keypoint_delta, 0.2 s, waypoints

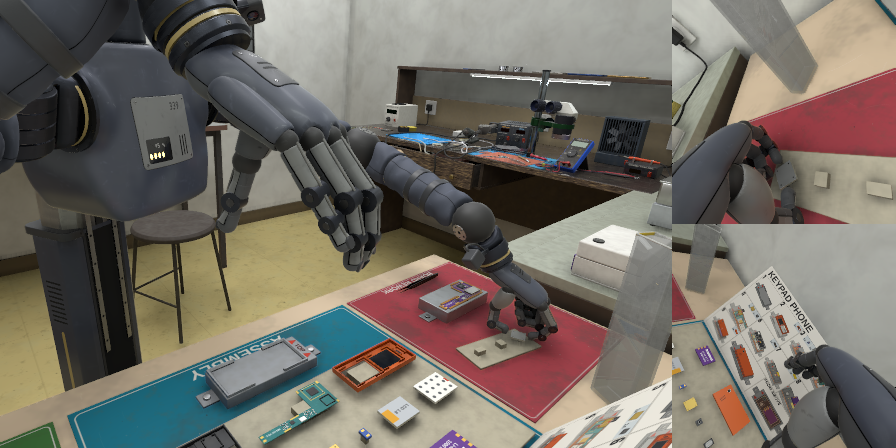R -29 127 325, 0 100 0, 93 0 -36, 96, tips 15 -12 123, 21 106 124, 4 106 125, -13 107 122, -28 104 102. L 344 452 677, 1 100 -1, -91 1 42, 18, tips 17 -24 106, 17 -70 108, 7 -43 74, -10 -40 66, -21 -39 59. Base. Camera 1242, 2 35 94, 100 -4 0

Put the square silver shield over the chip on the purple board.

R500500500 L500500500504500498496500501t500497500i501504500m500500500r500500500l501500500
